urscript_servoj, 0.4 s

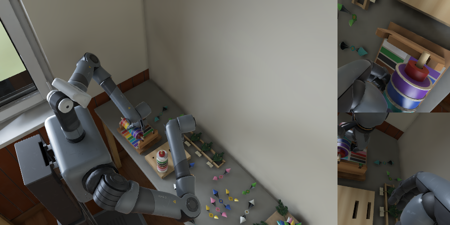R joints 48 37 -55 112 58 -71 3, 506 28 267, 0 -14 -99, 35 93 -13, 43, tips 16 17 123, 26 76 125, 6 77 124, -15 77 121. L joints 52 73 -95 124 53 -78 68, 347 296 113, -65 34 -68, -75 -15 64, 50, tips 17 -14 124, 27 -80 124, 6 -82 124, -15 -75 120. Torso joints 793. Camera 68 -662 1479, 29 55 -78, 88 -48 -1
servoj([0.8406, 0.6519, -0.9641, 1.9601, 1.0078, -1.2461, 0.0525]) # right
rq_move(141) # right
set_thumb([0.016, 0.017, 0.123]) # right
set_index([0.026, 0.076, 0.125]) # right
set_middle([0.006, 0.077, 0.124]) # right
set_ring([-0.015, 0.077, 0.121]) # right
servoj([0.9088, 1.2781, -1.6667, 2.1630, 0.9202, -1.3589, 1.1837]) # left
rq_move(121) # left
set_thumb([0.017, -0.014, 0.124]) # left
set_index([0.027, -0.080, 0.124]) # left
set_middle([0.006, -0.082, 0.124]) # left
set_ring([-0.015, -0.075, 0.120]) # left
set_torso([0.793])

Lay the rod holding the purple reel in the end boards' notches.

servoj([0.8403, 0.6523, -0.9640, 1.9610, 1.0075, -1.2461, 0.0528]) # right
set_ring([-0.015, 0.076, 0.121]) # right
servoj([0.8765, 1.2467, -1.6752, 2.1130, 0.8890, -1.3132, 1.1820]) # left
rq_move(160) # left
set_thumb([0.022, -0.055, 0.111]) # left
set_index([0.025, -0.055, 0.119]) # left
set_middle([0.006, -0.066, 0.120]) # left
set_ring([-0.015, -0.072, 0.120]) # left
